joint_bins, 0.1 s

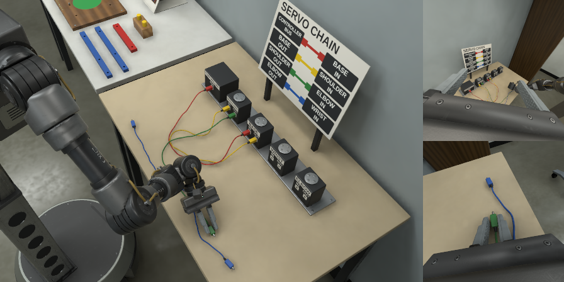R joints -3 48 -38 89 40 -102 -78, 283 -612 17, -25 -72 -64, -94 33 0, 19. L joints 110 44 -60 143 -51 -9 -43, 400 38 653, 41 -87 -29, -91 -41 -5, 110. Torso joints 896. Camera -145 -1010 1199, 46 42 -78, 68 -73 0

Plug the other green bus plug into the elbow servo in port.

128 128 128 128 128 128 128 0 128 128 128 128 128 128 128 255 128
